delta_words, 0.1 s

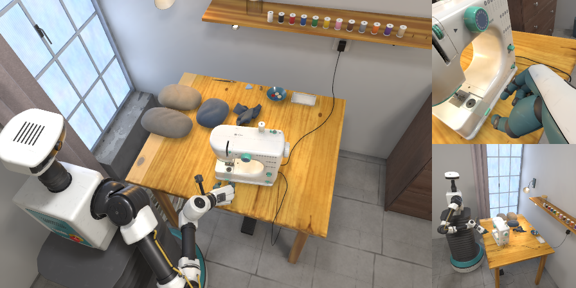R -69 1168 614, -2 68 73, 100 0 2, 15, tips 15 25 125, 15 68 125, 6 43 74, -10 40 66, -21 40 59. Camera 1286, -7 82 57, 100 9 0

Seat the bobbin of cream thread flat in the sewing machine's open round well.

R left 1 down 1 away 2 open 1t500500500i500500500m500500500r500500500l500500500
